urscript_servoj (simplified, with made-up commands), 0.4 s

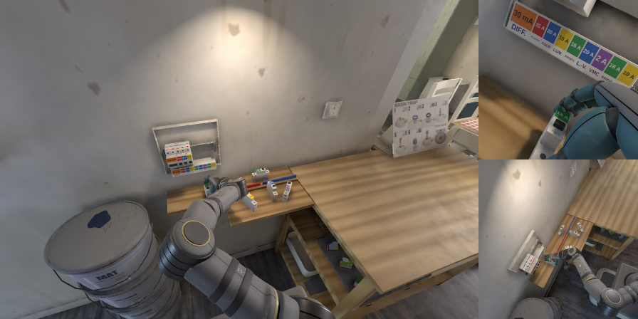R joints -53 65 -68 106 -45 -57 104, 605 95 906, 24 38 -89, 96 5 28, 63, tips 12 0 105, 18 76 105, 4 75 105. Torso joints 542. Base. Head -17 38. Camera 22 134 1527, 75 -23 -62, -29 -96 0
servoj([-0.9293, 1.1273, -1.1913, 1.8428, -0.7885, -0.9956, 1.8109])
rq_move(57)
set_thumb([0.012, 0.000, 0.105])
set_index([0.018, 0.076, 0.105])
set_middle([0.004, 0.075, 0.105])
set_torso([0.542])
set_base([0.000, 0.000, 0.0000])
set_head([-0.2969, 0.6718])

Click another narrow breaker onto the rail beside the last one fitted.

servoj([-0.9229, 1.1272, -1.1895, 1.8341, -0.8015, -0.9952, 1.8232])
rq_move(104)
set_thumb([0.014, 0.012, 0.105])
set_index([0.018, 0.069, 0.106])
set_middle([0.004, 0.072, 0.105])
set_head([-0.2942, 0.6712])
